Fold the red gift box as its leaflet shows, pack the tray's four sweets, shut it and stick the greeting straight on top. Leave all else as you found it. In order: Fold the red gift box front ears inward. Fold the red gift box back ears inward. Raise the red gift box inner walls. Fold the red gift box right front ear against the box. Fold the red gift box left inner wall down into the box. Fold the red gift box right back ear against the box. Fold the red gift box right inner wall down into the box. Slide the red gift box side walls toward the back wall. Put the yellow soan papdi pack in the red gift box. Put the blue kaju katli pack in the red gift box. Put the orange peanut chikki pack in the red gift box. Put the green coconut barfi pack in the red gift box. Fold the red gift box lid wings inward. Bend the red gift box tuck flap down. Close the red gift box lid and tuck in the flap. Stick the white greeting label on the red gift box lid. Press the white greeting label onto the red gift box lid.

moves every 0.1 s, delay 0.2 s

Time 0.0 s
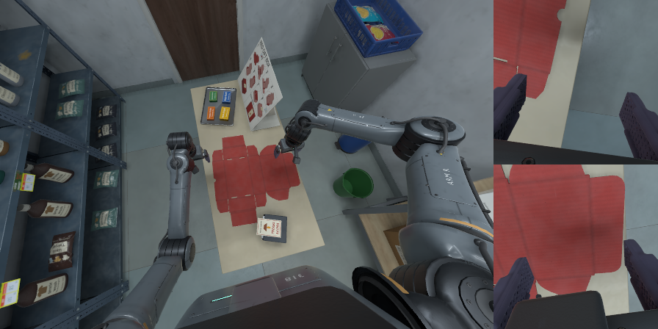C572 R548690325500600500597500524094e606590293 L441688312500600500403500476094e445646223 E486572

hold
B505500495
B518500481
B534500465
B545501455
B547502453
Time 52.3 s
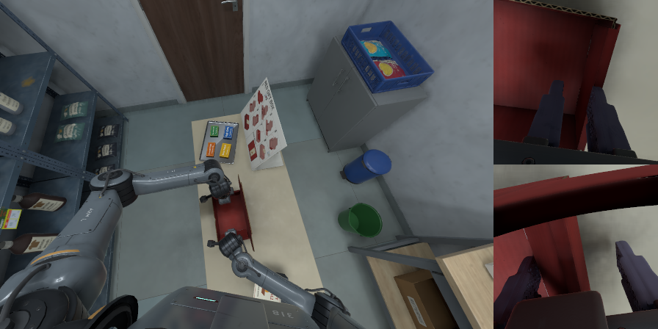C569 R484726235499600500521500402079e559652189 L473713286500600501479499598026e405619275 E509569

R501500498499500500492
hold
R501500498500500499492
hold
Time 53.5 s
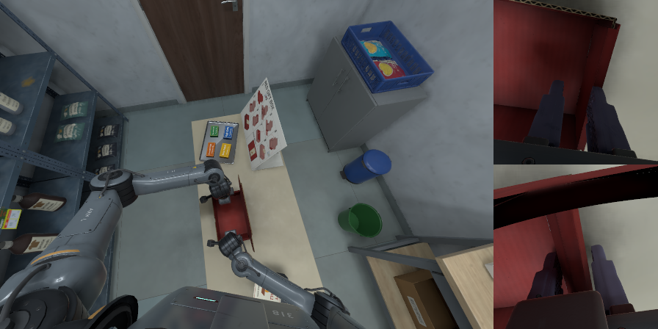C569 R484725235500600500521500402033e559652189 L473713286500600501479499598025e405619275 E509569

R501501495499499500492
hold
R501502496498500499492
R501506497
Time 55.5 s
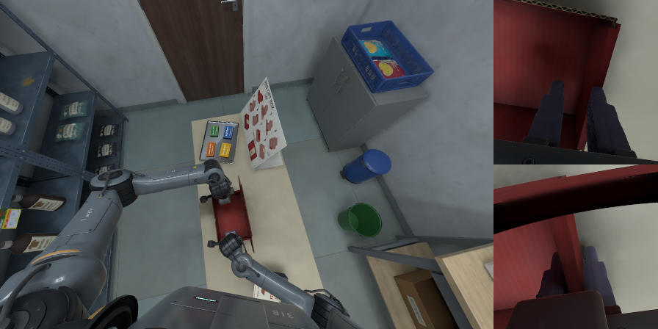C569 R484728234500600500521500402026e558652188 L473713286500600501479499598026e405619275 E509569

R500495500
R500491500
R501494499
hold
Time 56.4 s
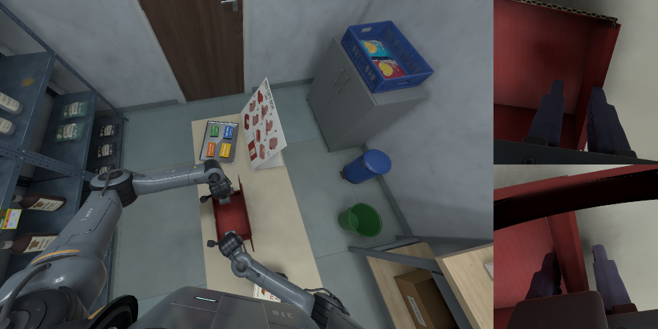C569 R484726234500600500521500402035e559652189 L473713286500600501479499598026e405619275 E509569

R500500499500500500492
hold
R500501498500500500492
hold
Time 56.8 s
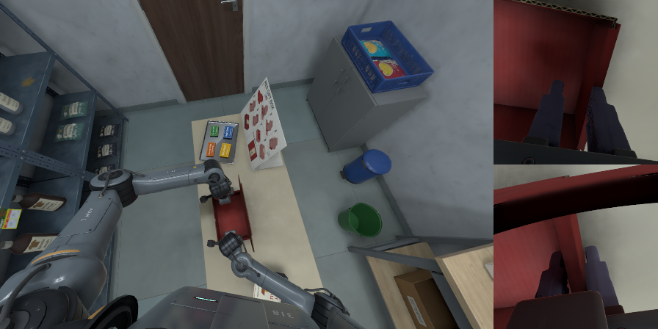C569 R484726235500600500521500402021e559652189 L473713286500600501479499598026e405619275 E509569

R500500499499499500493
hold
R500501499499500500494
R500505499
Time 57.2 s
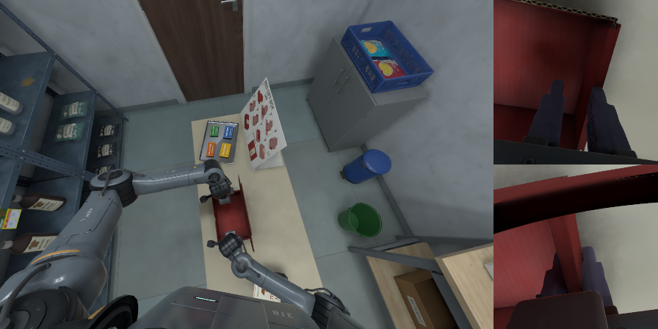C569 R484726234500600501521501402015e559652189 L473713286500600501479499598026e405619275 E509569

R500508500500500500492
R500509501e499501502
R500512501e498501502 Le501500501
R500513501e498501500
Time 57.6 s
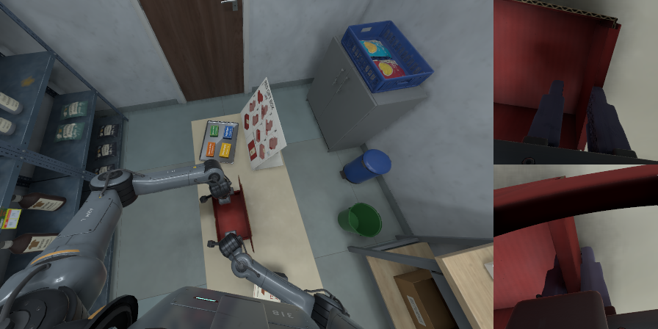C569 R484727234499600500521500402013e558652188 L473713286500600501479499598026e405619275 E509569

Re497501500
hold
hold
R500517501
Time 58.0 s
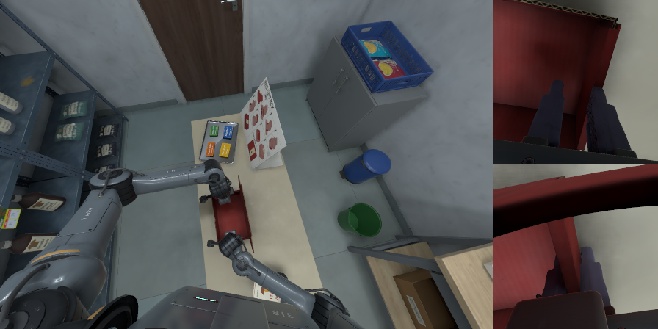C569 R484727234499600500521500402013e559652189 L473713286500600501479499598026e405618275 E509569

R500520500
R500516500
R501512500501499499512
R501511500
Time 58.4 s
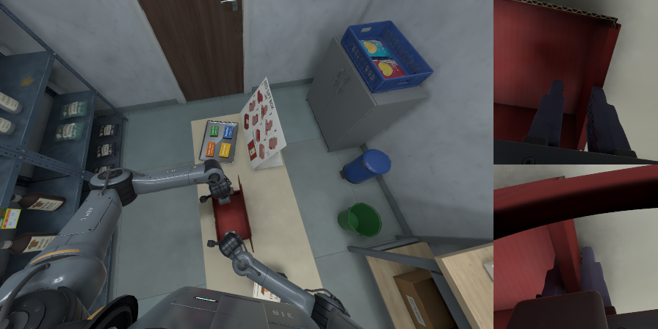C569 R484727234499600500521500402013e559652188 L473713286500600501479499598026e405618275 E509569

hold
hold
hold
hold
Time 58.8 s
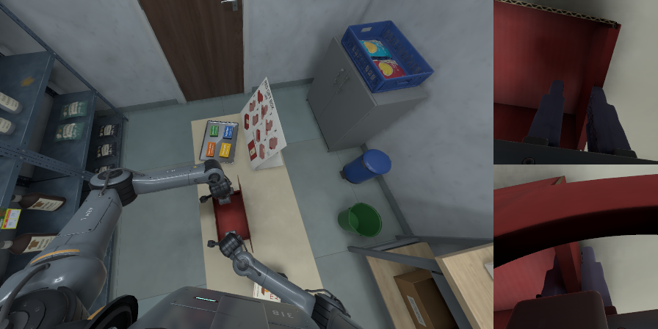C569 R484728234499600500521500402021e559652188 L473713286500600501479499598026e405618275 E509569

R500497500500500500500
R500481500
R500463500
R501453500
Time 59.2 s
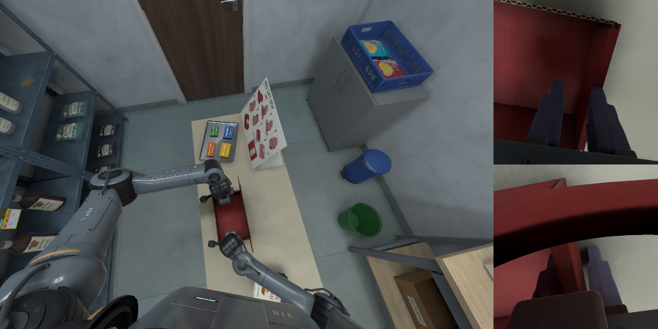C569 R484729234500600500521500402025e559652189 L473713286500600501479499598026e405618275 E509569

R500454501
R499472508
R497493514
R498509510
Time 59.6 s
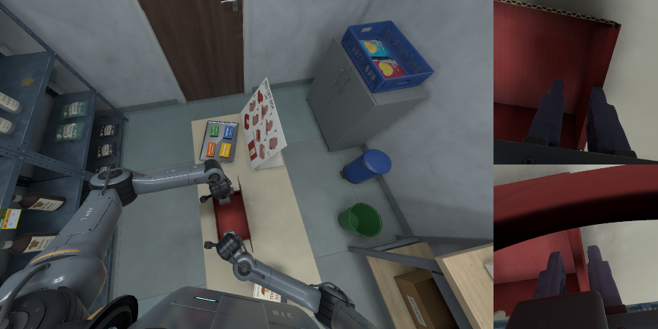C569 R484711235500600501521501402025e564652194 L473713286500600501479499598026e405618275 E509569

R500516503
R501515499
R500511499
R500512498
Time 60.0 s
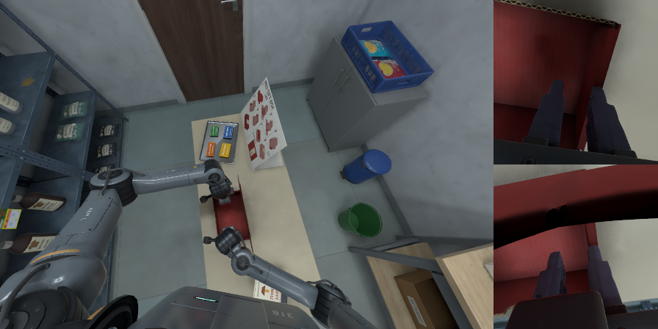C569 R483712239500600500521500402025e561652195 L473713286500600501479499598026e405618275 E509569

R500514498
hold
hold
R504508498 L501506499499499500500
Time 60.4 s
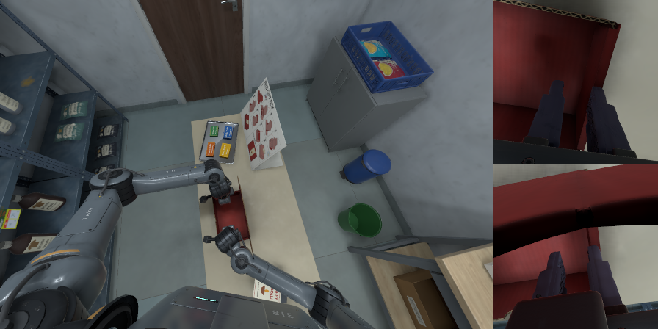C569 R483713239500600499521499402026e560652194 L473713286500600501479499598026e405618275 E509569

R508504499501499500500 L502505501499498500500
R515503502501498500500 L508505503499497499500
R523504505502497500500 L514505505499496499500
R528504507501496500500 L519505507499496500500
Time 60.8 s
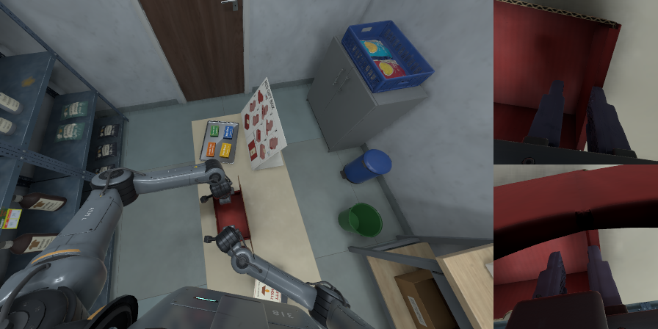C569 R484713239500600499522499402025e560652194 L474713286500600500478499598025e406618276 E509569

R532504508500495499500 L523505508500496500500
R535504509501495499500 L525505508500495499500
R536504509501495499500 L525505508499495499500
R535504508500495499500 L525505507499495499500
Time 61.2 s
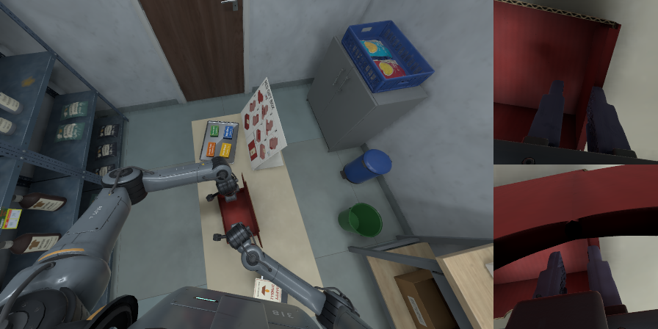C569 R493713243499600499528500404025e566652190 L481713289499600500472500596026e413620277 E509569

R533504508500496499500 L524505507500496500500
R529504507500496499500 L520505506500496500500
R525504506500497499500 L517505505500496499500
R518504504500498500500 L512505503
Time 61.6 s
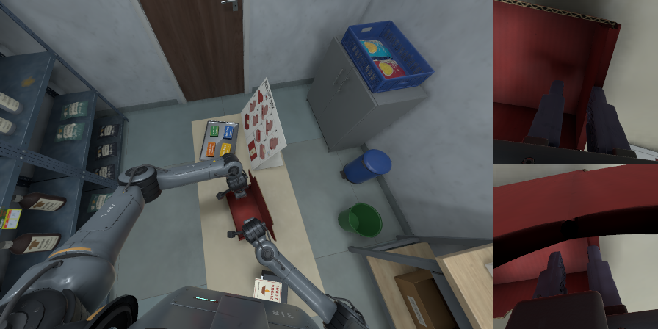C569 R507713247499600500534500406025e570650183 L491713292500600500465500594026e423621279 E509569

R513504501 L508505502
R508504500501499499500 L504504501499499500500
R505501499 L502502500
R504490498 L501491500e497492506
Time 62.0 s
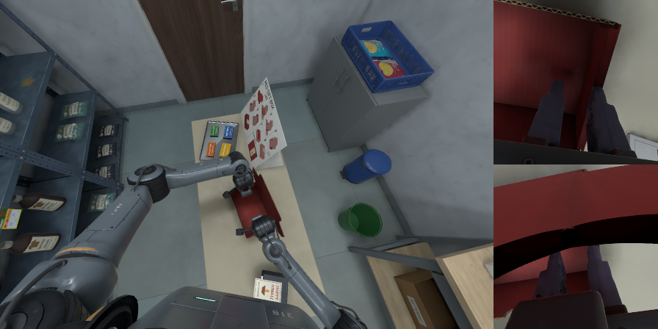C569 R514713250499600500538500407025e569650179 L496713294500600501462499592026e428621279 E509569

R503478496500500499520 L498478502500501499500e494480514
R502476488500499500500 L486475513500505500500e487470519
R502483479501498500500 L475483521500509500500e481473515
R501493481 L481492514500507500500
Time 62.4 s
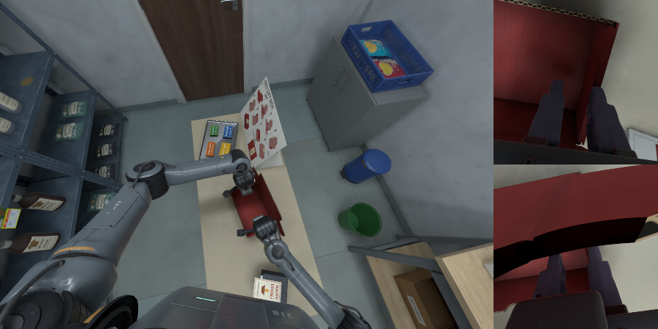C569 R515708249500600500538500408025e573649180 L496708294500600500462500592026e427617283 E509569

R501498493500499500500 L494498504
hold
hold
hold
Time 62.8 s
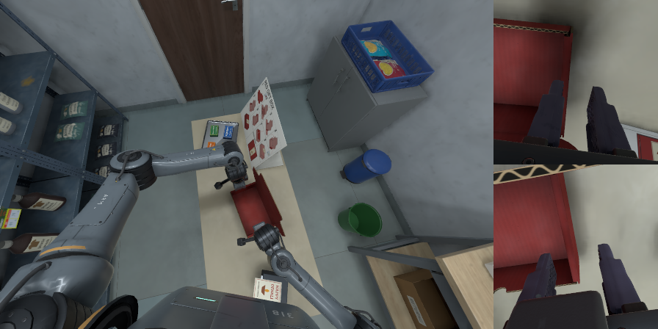C569 R516703242500600501540501408045e579647178 L489703300500600500470500595026e421610286 E509569

hold
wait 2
R500501500 L500500501
R500501501 L501500502
hold
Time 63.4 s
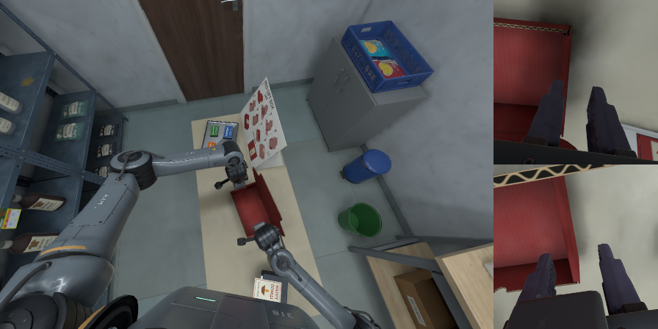C569 R516703242500600501540501409045e579647178 L489703300500600500470500595026e422610286 E509569

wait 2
L499500500
R499500500 L497500500 B500500497
R497500500500499500500 L495501499500499500500 B500499495
R496501501500498500500 L493501499500498500500 B501499492
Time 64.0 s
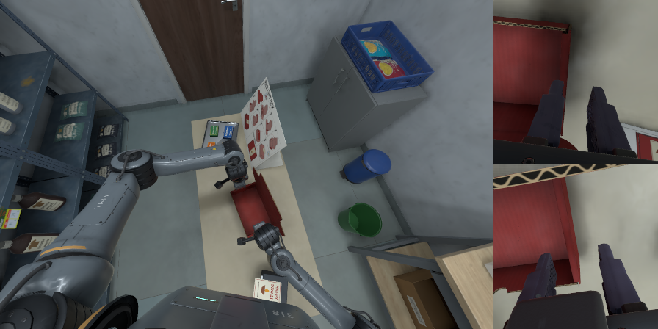C569 R516703243500600501540501409045e579647178 L489703301500600500470500595026e422610286 E509569

R496501501500498500500 L492500499500498500500 B501499490
R494500502500497500500 L489500500500497500500 B501499487
R493500501500497500500 L487500498500497500500 B500499485
R493500501500497500500 L486500497500497500500 B500499483
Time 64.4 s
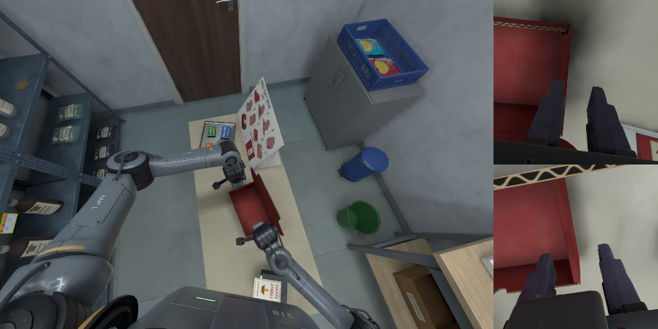C569 R514704243500600501542501409045e578648179 L486703300500600500468500595026e419610286 E509569

R492500501500496500500 L485501497500496500500 B501498482
R491500502500496500500 L484501498500496500500 B501498481
R491500503500496500500 L483500498500496500500 B501498479
R490500501500495500500 L481500496499496500500 B501498478
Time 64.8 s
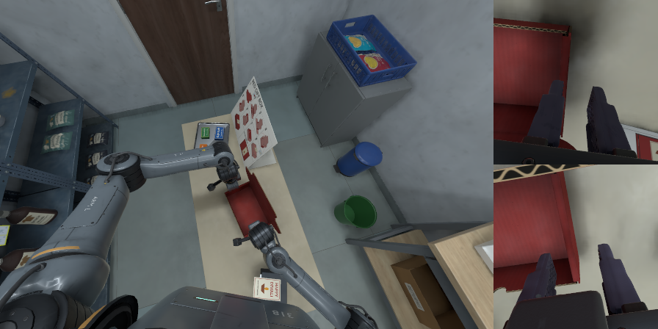C569 R511704244500600501547501412045e576649181 L480703299500600501463499593026e413610284 E509569

R490500501500495500500 L481500496499495500500 B501498477
R490500502500496500500 L481500496500495500500 B501498477
R489500501500496500500 L481500495500496500500 B501498477
R489500500500495500500 L481500495500496500500 B501497478
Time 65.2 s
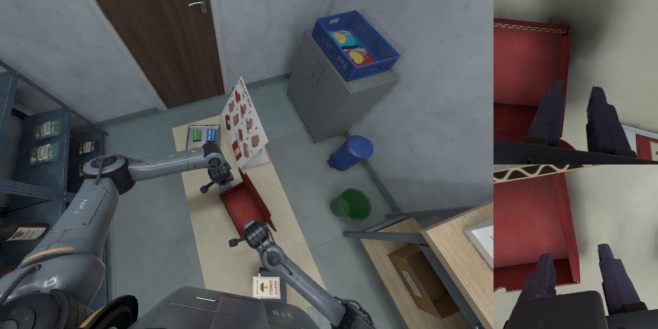C569 R507704244500600501553501415045e574650184 L472703298500600500457500590026e405609282 E509569

R491500501500495500500 L483500495500495500500 B501497478
R491500501500496500500 L484500495500495500500 B502498479
R491500500500496500500 L484500495500496500500 B501499480
R491500500500496500500 L484500496500497500500 B501499482
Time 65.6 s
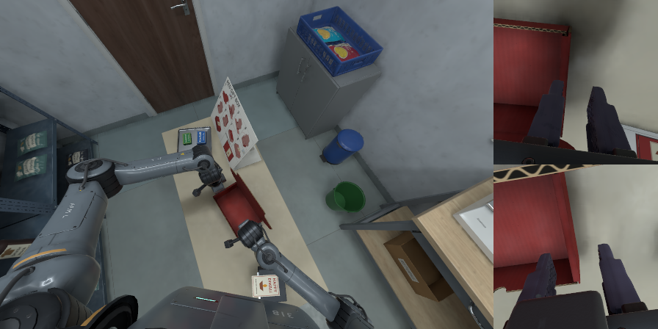C569 R502704245500600501559501419045e572650186 L464703296500600500451500587026e398609279 E509569

R493501499500497500500 L487501495500497500500 B501498483
R494500500500498500500 L489501496500497500500 B501498485
R495500501500498500500 L491500497500498500500 B500499488
R495500500500498500500 L492500496500498500500e494495499 B500499490
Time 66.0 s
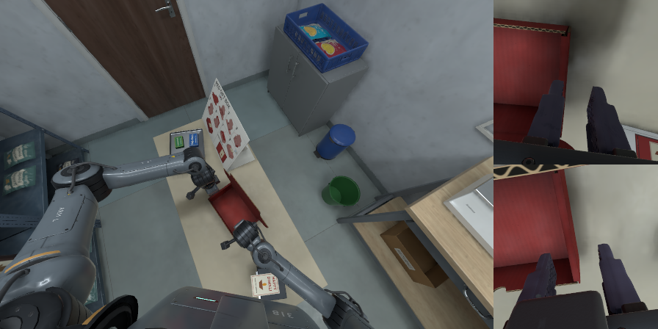C569 R499704245500600501563501423045e570651188 L458703294500600500446500584026e392608275 E509569

R496500499500498500500 L494500497e496496500 B500499493
R499500500 L497500499500499500500 B501500495
L498500499
R499500500 L498500500 B500500499
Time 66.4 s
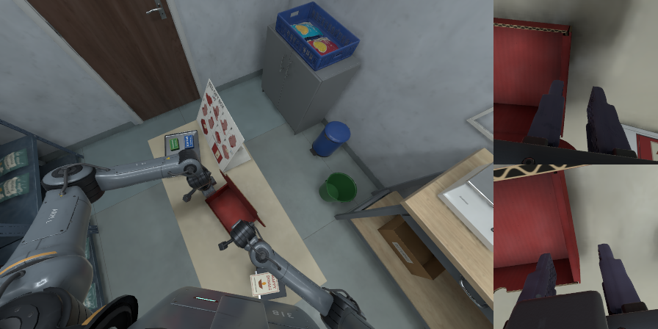C569 R497703245500600501566501425045e568651190 L454703292500600500443500582026e389606274 E509569

R499500500500499500500 L498500499 B500499497
R498500499 L496500498500499500500 B500499494
R496500500500498500500 L494500498500498500500 B501499492
R495500500500498500500 L492500497500497500500 B501499490
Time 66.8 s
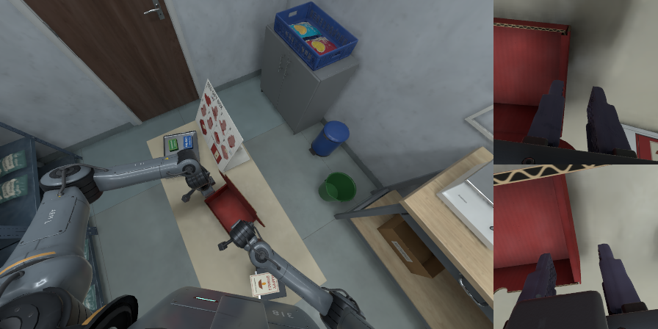C569 R496703245500600501566501425045e568651190 L453703292500600500443500582026e388606274 E509569

R494500499500498500500 L490500495500497500500 B501499487
R494500499500497500500 L489500494500497500500 B501499485
R492500499500496500500 L487500493500497500500 B501499483
R492500499500496500500 L487500493500497500500 B501499481
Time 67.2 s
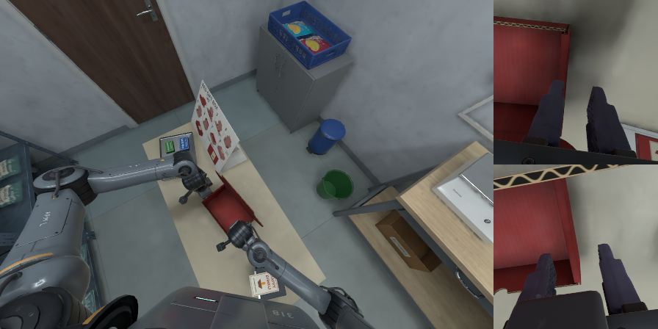C569 R494703245500600501568501427045e567652191 L450703290500600500440500580026e385605272 E509569

R492500498500496500500 L485500492500496500500 B501499480
R491500498500496500500 L485500492500496500500 B502498479
R490500498500496500500 L484500491500496500500 B502498478
R491500498500496500500 L484500491500495500500 B502498477
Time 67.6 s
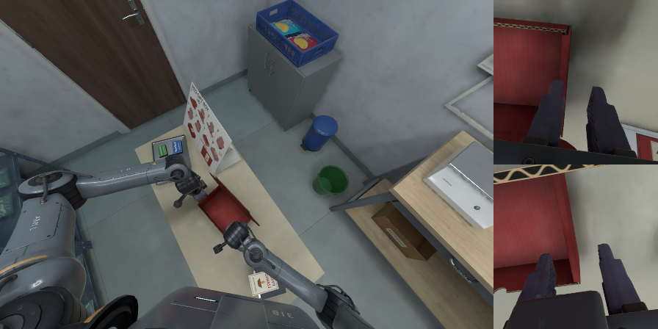C569 R491703244500600501573501431045e565652192 L444703287500600500436500577026e379603268 E509569

R490500497500495500500 L484500489500495500500 B501498477
R490500497500495500500 L484500489500495500500 B501499477
R491500497500496500500 L484500489500496500500 B502499477
R491500498500496500500 L484500490500496500500 B502498478
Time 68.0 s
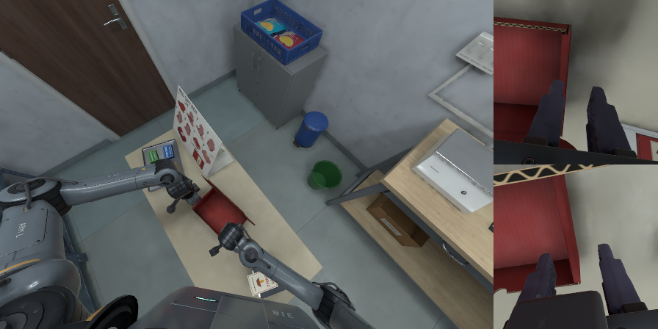C569 R486703243500600501577500436045e563652194 L437703283500600500430500572026e373601263 E509569

R492500499500496500500 L487500491500496500500 B502498479
R492500497500496500500 L488500489499496500500 B501498480
R492500497500496500500 L488500490500496500500 B501499482
R493500497500497500500 L489500491500497500500 B501499484
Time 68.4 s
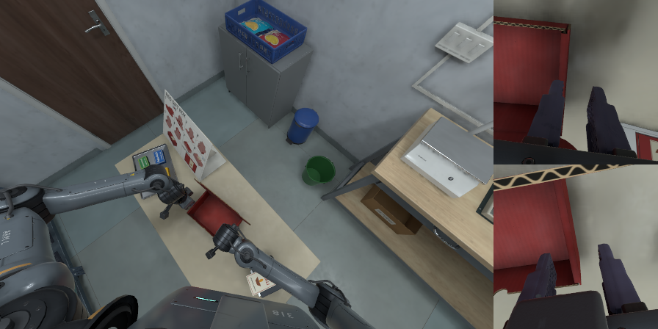C569 R483703242500600501581500441045e560652195 L430703278500600500426500567026e368598257 E509569

R494500497500497500500 L491500492500497500500 B501499485
R495500498500497500500 L492500494500497500500 B501499487
R496500498 L494500494 B501499490
R497500499500499500500 L495500496500499500500 B501499493
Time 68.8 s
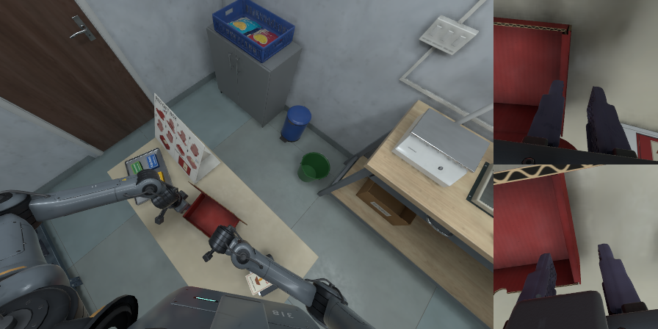C569 R479703241500600501584500446045e558652196 L425703275500600500422500563026e365596253 E509569

R498500499500499500500 L497500498500499500500 B501500495
L499500499
hold
hold
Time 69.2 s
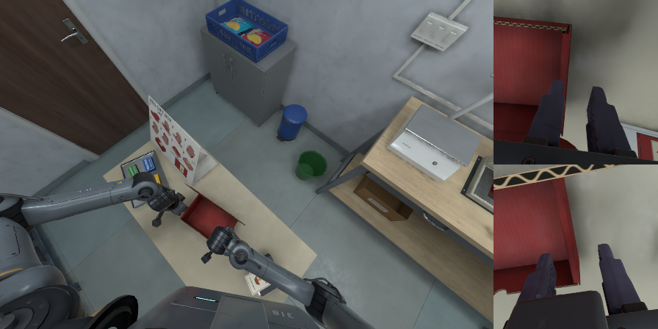C569 R478703240500600501585500448045e557652197 L423703273500600500421500561026e363595251 E509569

hold
hold
R507496496502490500500 L487499507500514501500
R515492492505481501500 L473498514500529502500
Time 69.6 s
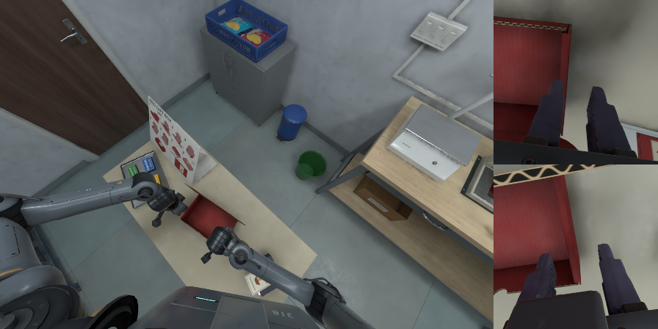C569 R478703240500600501585500448045e557652197 L423703273500600500421500561026e363595251 E509569

R519491493506478501500 L469499519500534502500
R519492496506478501500 L470501520500534502540
R520493499506478501500 L470502521500535502540
R520494501506478501500 L471503521500535502540
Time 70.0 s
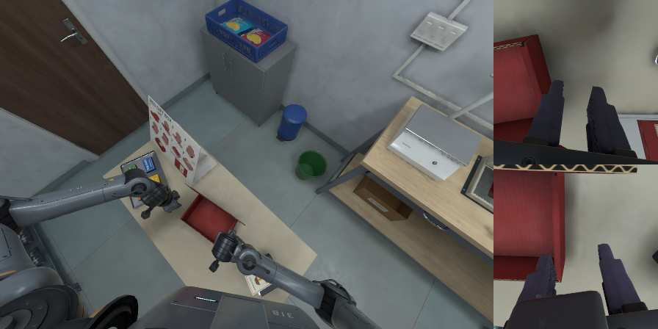C569 R483701238498600507595504469045e566652196 L414703278498600500446498584026e361591250 E509569

R520495503506478500500 L471505521501534502540
R520495504506478500500 L471506520501534502540
R520495504506478501500 L471508519500535502535
R520495504506478501500 L472509520500535502500
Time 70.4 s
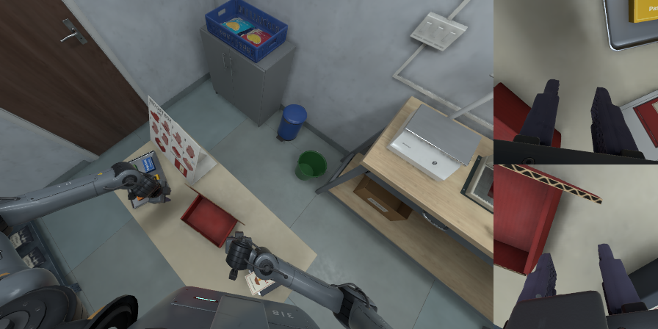C569 R492698238494599515600506503045e578649194 L401704287495600503496497600041e359588248 E509569

R520495504506478501500 L472509520501535502500
R520495505506478501500 L472509520501534502500e502498505
R520495504506478500500 L472510520501534502500
R519495505506479500500 L472510521501534502500
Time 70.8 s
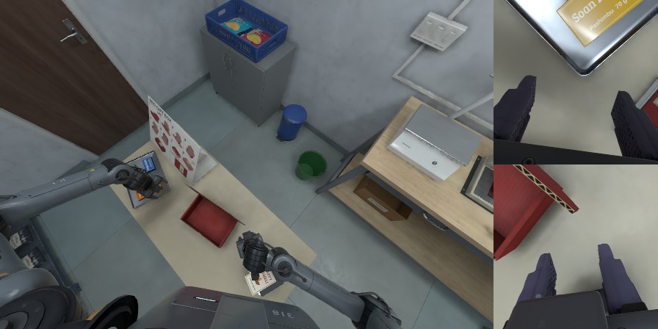C569 R501695240486597520593506536045e589645189 L388708296495600506547498588076e359588248 E509569

R519495505506478501500 L470510520500530503500
R518495503505480501500 L471509520500524502500
R512497502503488500500 L482506512500514501500
L493502504
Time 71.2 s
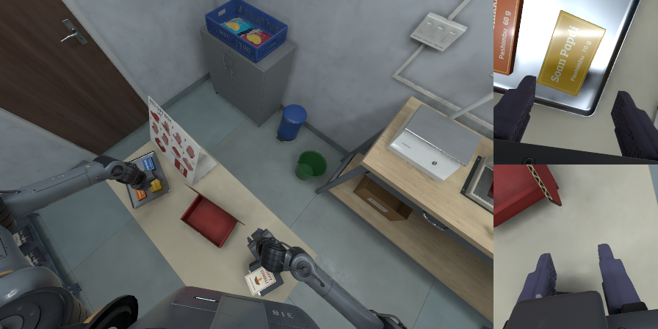C569 R509693242478595523575502566045e593642176 L376713305495600508583499556076e361589251 E509569

hold
R500500500500500500500
hold
hold
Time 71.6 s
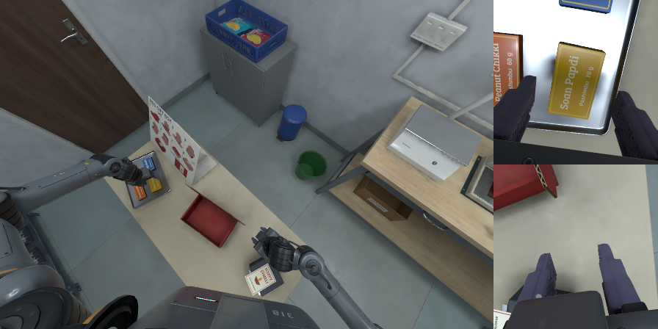C569 R512692242475594523568500574045e590641171 L371714308495599509589500545076e362590253 E509569

L501521499500501500497
L501539497500502500496
L503535497500502500500
L501519499
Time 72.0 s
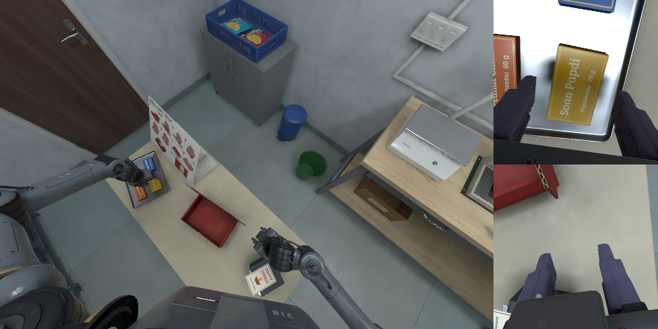C569 R512692242475594523568500574045e590641170 L371720307495599509590500544076e363592254 E509569

L499508500
L499503499500500500497
hold
L500500500500500500497
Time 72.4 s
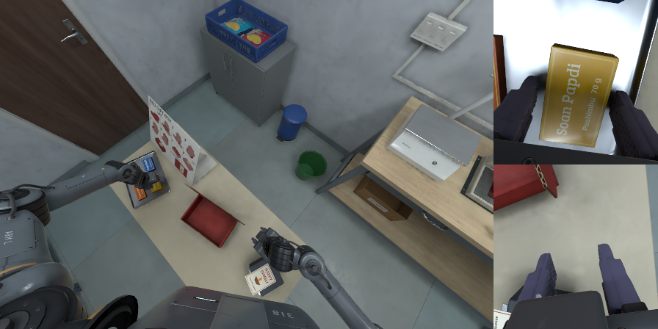C569 R512692242475594523568500574045e590641170 L371728307495599509590500543069e368599256 E509569

hold
L500499500500500500497
hold
L500500500500500500497
